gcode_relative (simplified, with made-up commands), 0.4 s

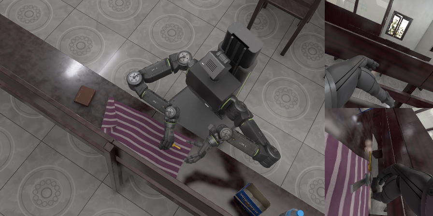R 468 64 113, 58 -6 -81, 35 92 18, 25, tips 7 20 104, 19 57 106, 4 58 106, -10 51 102, -23 52 92. L 478 213 380, 61 -67 -43, -76 -64 -8, 81, tips 13 10 103, 18 -89 104, 3 -89 105, -11 -90 102, -24 -88 86. Camera 1048 469 2161, -32 -26 -91, -74 67 7

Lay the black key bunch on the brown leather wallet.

T1 G91 G1 X20.6 Y-94.5 Z0.6 A0.2 B-0.1 C-8.5 S10.6
T1 M100 (thumb) 1.0 -0.4 0.6
